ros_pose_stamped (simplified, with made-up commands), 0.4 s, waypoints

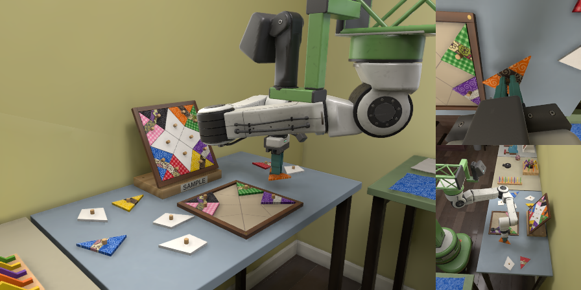R 695 -167 903, 0 -1 -100, 22 -97 1, 9. Base. Camera 70 769 1290, 67 -69 -26, -72 -70 0
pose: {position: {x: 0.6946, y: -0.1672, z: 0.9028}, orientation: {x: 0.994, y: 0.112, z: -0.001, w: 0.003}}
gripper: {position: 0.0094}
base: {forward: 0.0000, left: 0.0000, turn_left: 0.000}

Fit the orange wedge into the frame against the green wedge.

pose: {position: {x: 0.7516, y: -0.0617, z: 0.9021}, orientation: {x: 0.996, y: -0.085, z: -0.002, w: 0.002}}
gripper: {position: 0.0000}
base: {forward: 0.0001, left: 0.0000, turn_left: 0.000}
